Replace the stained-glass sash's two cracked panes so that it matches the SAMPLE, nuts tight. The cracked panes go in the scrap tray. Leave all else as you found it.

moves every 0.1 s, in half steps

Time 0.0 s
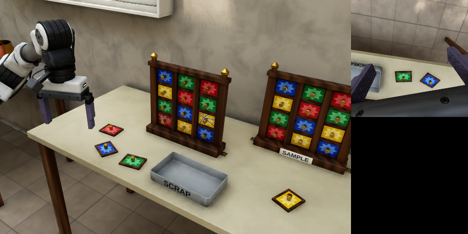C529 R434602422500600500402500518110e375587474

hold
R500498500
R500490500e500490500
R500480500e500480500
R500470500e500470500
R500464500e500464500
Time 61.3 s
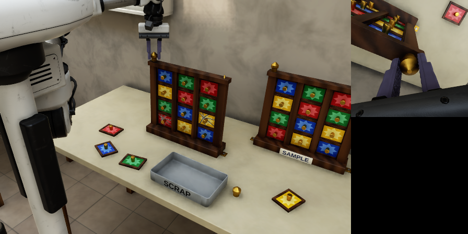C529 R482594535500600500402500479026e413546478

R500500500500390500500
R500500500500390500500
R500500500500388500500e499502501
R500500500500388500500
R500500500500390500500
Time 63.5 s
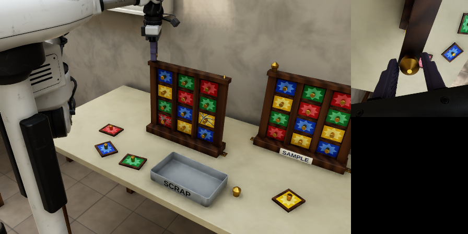C529 R482594535501600500494500400035e413547478

R500500500499610501500
R500500500500610500500e499518507
R500502500500610500500
R500500500500610500500e500512506
R500500500500610500500
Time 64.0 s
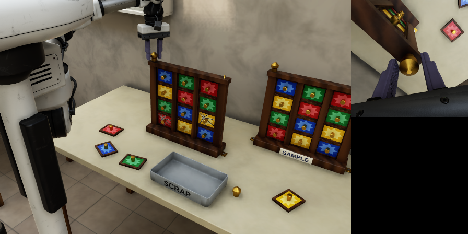C529 R482594535500600500407500464035e413552480

R500498500500610500500e502512504
R500500500500610500500
R500500500500612500500e502512504
R500500500500612500500
R500500500500610500500e502510504
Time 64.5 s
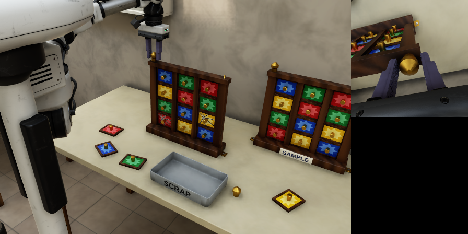C529 R482594535500600500422500563035e413556481

R500502500500610500500
R500500500501610501500e500508503
R500500500500610500500
R500500500500610500500e500510503
R499502501500610500500
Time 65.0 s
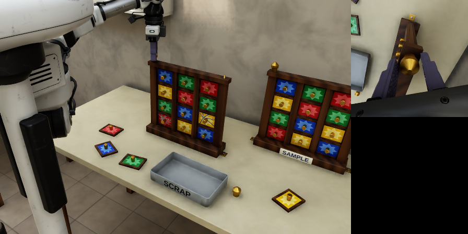C529 R482594535500600500515500599035e413559482

R500498500500610500500e501506501
R500500500500610500500e500498500
R500500500500604500500e498484496
R500500500500564500500
R500500500500522500500
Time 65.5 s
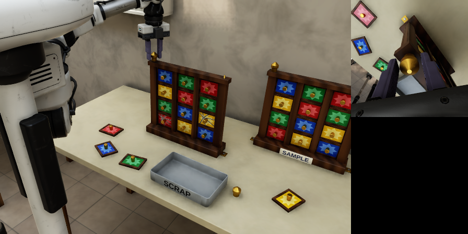C529 R482594535500600500585500552035e413558482

hold
R500500500500500500465
hold
hold
hold
hold
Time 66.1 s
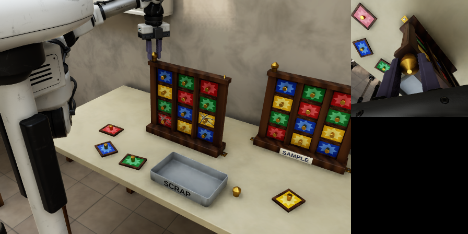C529 R482594535500600500587500549026e413558482

hold
R500500500500492500500
R500500500500454500500e500490497
R500500500500412500500
R500500500500394500500e498486496
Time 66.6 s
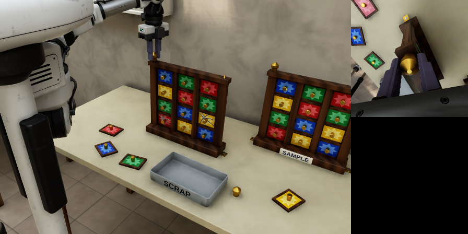C529 R482594535500600500566500575026e413557482

R500500500500390500500
R500500500501390501500e501486496
R500500500500390500500
R500500500500390500500e500484494
R500500500500388500500
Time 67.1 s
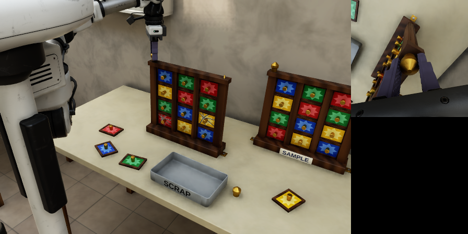C529 R482594535500600500479500598026e413553481

R500500500500388500500e500484494
R500500500500390500500
R500500500500390500500e503482494
R500500500499390501500
R500500500500390500500e503484494
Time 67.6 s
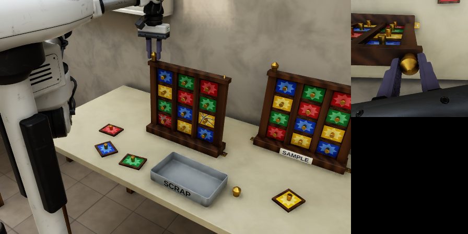C529 R482594535500600500402500521026e413549479

R500500500500390500500
R500500500499390501500
R500500500500388500500e500500500
R500500500500388500500
R500500500499390501500
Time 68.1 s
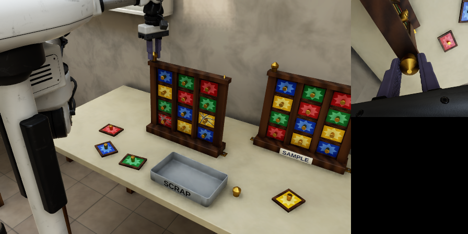C529 R482594535501600500433500426026e413547478

R500500500500390500500e499502501
R500500500500390500500
R500500500499390501500
R500500500500396500500e502480491
R500498500500436500500
